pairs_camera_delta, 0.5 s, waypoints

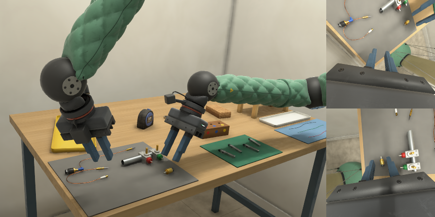R 22 126 892, -43 90 -7, -68 -27 68, 34. L -142 108 752, 25 79 56, 96 -13 -25, 24. Camera 1254, 7 -95 -31

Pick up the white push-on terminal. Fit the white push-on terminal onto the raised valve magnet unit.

R: position x=+0 y=+0 z=+0 | L: position x=-15 y=+24 z=+81 rotation rx=+13.1 ry=+29.7 rz=+19.3
